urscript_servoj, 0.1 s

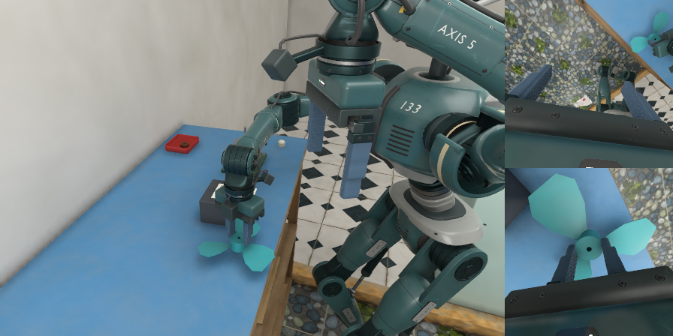R joints 84 -8 -89 53 -96 88 19, 518 86 67, 1 0 -100, -67 74 -1, 38. L joints 146 48 -120 72 119 -114 20, 441 370 415, 0 0 -100, 0 -100 0, 110. Torso joints 379. Base. Camera 619 746 635, -17 -85 -49, -98 19 1
servoj([1.4746, -0.1400, -1.5482, 0.9205, -1.6766, 1.5383, 0.3271]) # right
rq_move(166) # right
servoj([2.5445, 0.8388, -2.0936, 1.2551, 2.0814, -1.9902, 0.3564]) # left
rq_move(0) # left
set_torso([0.379])
set_base([0.000, 0.000, 0.0000])

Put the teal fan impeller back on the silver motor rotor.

servoj([1.5568, -0.1351, -1.5033, 0.9334, -1.6317, 1.6162, 0.3328]) # right
rq_move(174) # right
servoj([2.5454, 0.8397, -2.0935, 1.2564, 2.0815, -1.9903, 0.3570]) # left
set_base([0.000, 0.000, 0.0003])
